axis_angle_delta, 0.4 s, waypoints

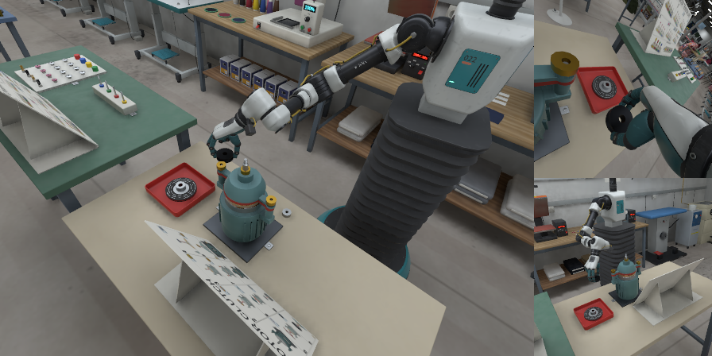R 439 -590 155, 0 0 -100, 44 -90 0, 50, tips 15 15 124, 24 80 125, 6 80 125, -10 43 56, -22 42 50. Base. Camera 1012 -171 770, -64 -28 -71, -48 87 8

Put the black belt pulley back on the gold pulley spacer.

position: 4.1 5.5 11.0; rotation: 0.01 0.01 1.00 24.9; gripper: 3.5; thumb: 0.2 2.7 -0.6; index: -0.1 -1.4 -0.2; middle: 0.0 -1.4 -0.4; ring: 0.0 0.0 0.0; little: 0.0 0.0 0.0
base: 0.0 0.0 0.0
